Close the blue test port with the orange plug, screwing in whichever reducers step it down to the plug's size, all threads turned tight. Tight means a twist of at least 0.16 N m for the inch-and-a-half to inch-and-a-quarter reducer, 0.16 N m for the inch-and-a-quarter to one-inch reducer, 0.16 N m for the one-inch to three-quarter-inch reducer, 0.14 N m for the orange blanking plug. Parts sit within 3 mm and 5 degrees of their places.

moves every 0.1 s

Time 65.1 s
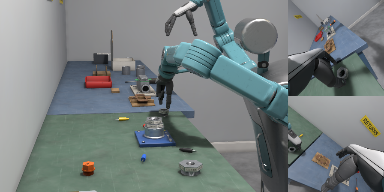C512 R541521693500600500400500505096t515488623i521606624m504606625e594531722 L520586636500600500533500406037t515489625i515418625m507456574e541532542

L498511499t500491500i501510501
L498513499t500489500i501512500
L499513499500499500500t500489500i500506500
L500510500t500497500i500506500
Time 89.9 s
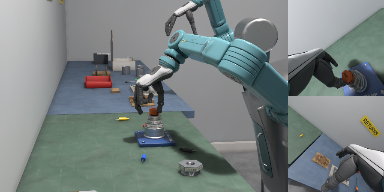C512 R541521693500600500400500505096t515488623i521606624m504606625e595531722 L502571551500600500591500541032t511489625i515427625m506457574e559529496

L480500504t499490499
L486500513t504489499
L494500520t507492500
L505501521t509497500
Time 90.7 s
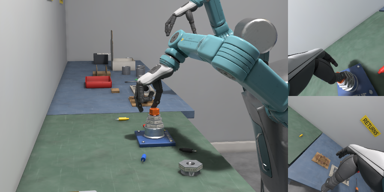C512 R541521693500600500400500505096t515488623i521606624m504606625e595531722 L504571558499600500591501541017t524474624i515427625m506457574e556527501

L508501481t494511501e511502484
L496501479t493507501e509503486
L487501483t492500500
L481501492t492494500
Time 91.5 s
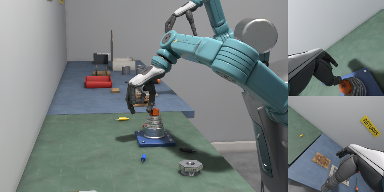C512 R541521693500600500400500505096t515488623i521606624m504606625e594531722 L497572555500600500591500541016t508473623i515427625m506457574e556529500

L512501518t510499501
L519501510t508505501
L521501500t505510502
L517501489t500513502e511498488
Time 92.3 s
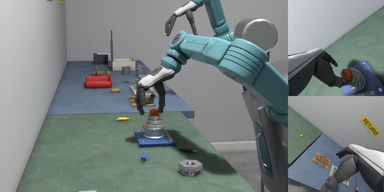C512 R541521693500600500400500505096t515488623i521606624m504606625e594531722 L504572551500600500591500541033t518490625i515427625m506457574e559529496

L504501491t493491499
L511500502t495490499
L513500513t499494499
L508500520t502497500
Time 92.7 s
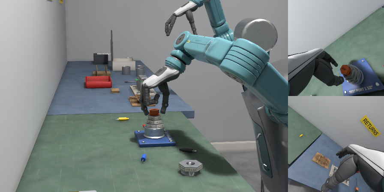C512 R541521693500600500400500505096t515488623i521606624m504606625e594531722 L508572553499600500591501541023t513480624i515427625m506457574e560529495

L501500521
L498500513t502500500
L499500505
hold
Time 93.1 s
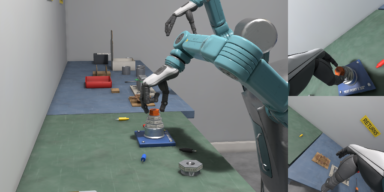C512 R541521693500600500400500505096t515488623i521606624m504606625e594531722 L508572558500600500591500541022t515479624i515427625m506457574e557527500

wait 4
L500500499
hold
hold
hold
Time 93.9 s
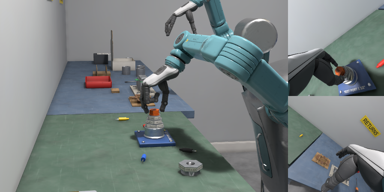C512 R541521693500600500400500505096t515488623i521606624m504606625e594531722 L508572558500600500591500541022t515479624i515427625m506457574e558527499

L500500500500480500500t500494500i500505500e495490517
L500500500500464500500t500489500i500511500
L500499501500472500500t500496499i500504499
L500500500500489500500t500499500i500501500
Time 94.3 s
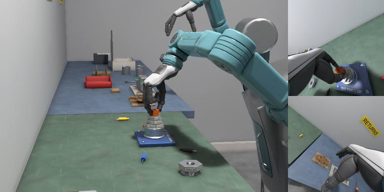C512 R541521693500600500400500505096t515488623i521606624m504606625e595531722 L508572558500600500573500569013t515473624i515433626m506457574e555524507

L500500499500500500500t501497499i501505499
L500500500500505500500t501490498i501511498m500500498
L500500500500514500500t502484496i502516496m500500497
L500500500500524500500t501485496m500500497e509505481
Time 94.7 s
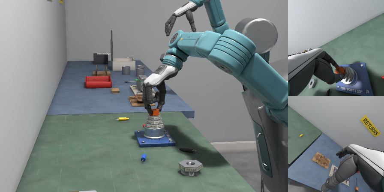C512 R541521693500600500400500505096t515488623i521606624m504606625e595531722 L508572558500600500578500563011t515472624i515435625m506457572e555524505

L500500500500536500500t501485496i502515496m500500497
L500500501500545500500m500500497e508529462
L500500500500549500500i502515495m500500497
L500501500500550500500m500500497
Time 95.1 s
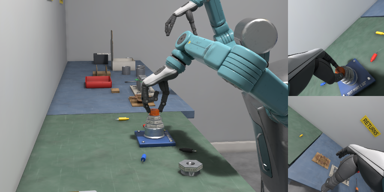C512 R541521693500600500400500505096t515488623i521606624m504606625e594531722 L508572558500600500599500517011t515472624i515435625m507457569e559534492

L500500500500550500500
L500500500500550500500m500500497e510523479
L500500500500550500500
L500500500500549500500
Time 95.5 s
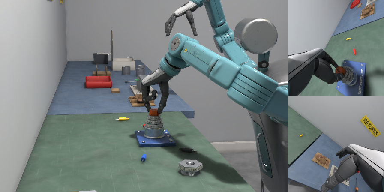C512 R541521693500600500400500505096t515488623i521606624m504606625e595531722 L508572558500600500585500448011t516472624i515435625m507456566e563544483

L500500500500546500500t500486496m500499498
L501500500500540500500
L501500501500532500500t496486496e489503508
L502500501500523500500
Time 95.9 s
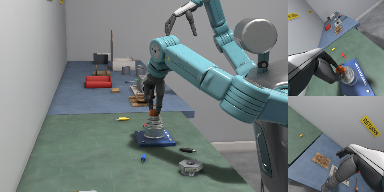C512 R541521693500600500400500505096t515488623i521606624m504606625e594531722 L507572557500600501535501406011t520471624i515435625m507456563e558549484

L502500501499513500500t493486496m500499499
hold
hold
L502500500t494490497i502512497
L502498500t498497499i501504499
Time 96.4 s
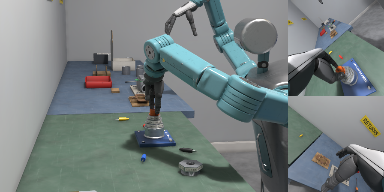C512 R541521693500600500400500505096t515488623i521606624m504606625e594531722 L507572558500600501525500403012t521471624i515435625m507455562e557549486

L502492500t500501500i500499500
L502485500t500501500i500499500
L503476500t500502500i500499500
L505470501t498507500i500494500m500501504
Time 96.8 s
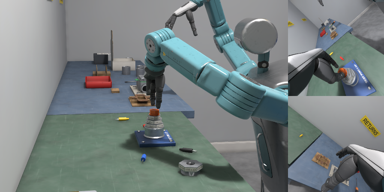C512 R541521693500600500400500505096t515488623i521606624m504606625e594531722 L508566558500600500524500403014t521472624i515433625m507455562e557547487

L513466502t496512500i500488500m500501506
L522465502t496512500i500489500
L528470503t497508500m500500506e510485498
L529476503t498504500i500497500m500500505e510488497
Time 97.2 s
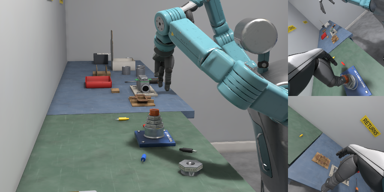C512 R541521693500600500400500505096t515488623i521606624m504606625e595531722 L515554558500600500524500403030t517484624i515422625m507456568e559541488

L526481503m500501505e510489497
L521486503e507493498
L513492502
hold
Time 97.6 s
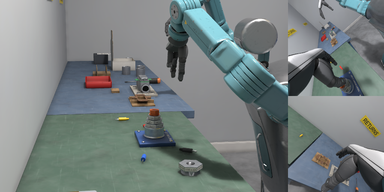C512 R541521693500600500400500505096t515488623i521606624m504606625e594531722 L525546560500600500524500403032t516486624i515421625m507457574e562537487

hold
hold
hold
hold
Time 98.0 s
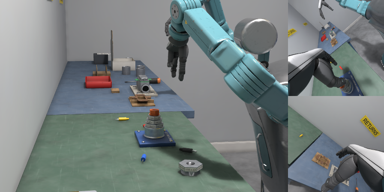C512 R541521693500600500400500505096t515488623i521606624m504606625e594531722 L525546560500600500524500403032t516486624i515421625m507457574e562537487

hold
hold
hold
hold
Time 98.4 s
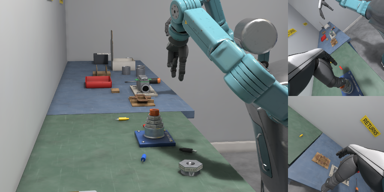C512 R541521693500600500400500505096t515488623i521606624m504606625e594531722 L525546560500600500524500403032t516486624i515421625m507457574e562537487

done
